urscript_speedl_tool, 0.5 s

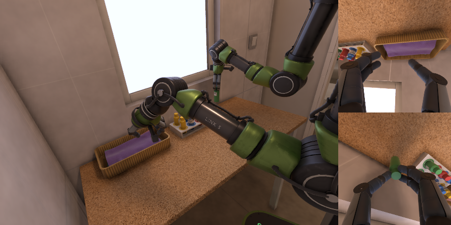R 244 348 944, -7 100 1, -33 -1 -94, 11, tips 0 -14 144, 12 15 146, -12 14 145. L -122 325 501, -17 82 55, -96 0 -29, 60, tips 0 39 146, 12 -38 147, -12 -38 147. Base. Camera 517, -6 45 89, 99 13 0

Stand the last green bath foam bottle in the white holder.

speedl(in_tool([-0.090, 0.105, 0.008, -0.02, 0.00, -0.14]), a=5) # right
rq_move(255) # right
set_thumb([0.000, 0.000, 0.000]) # right
set_index([0.000, 0.000, 0.000]) # right
set_middle([0.000, 0.000, 0.000]) # right
speedl(in_tool([0.000, 0.000, 0.000, 0.00, 0.00, 0.00]), a=5) # left
rq_move(133) # left
set_thumb([0.000, 0.000, 0.000]) # left
set_index([0.000, 0.000, 0.000]) # left
set_middle([0.000, 0.000, 0.000]) # left
set_base([0.000, 0.000, 0.000])
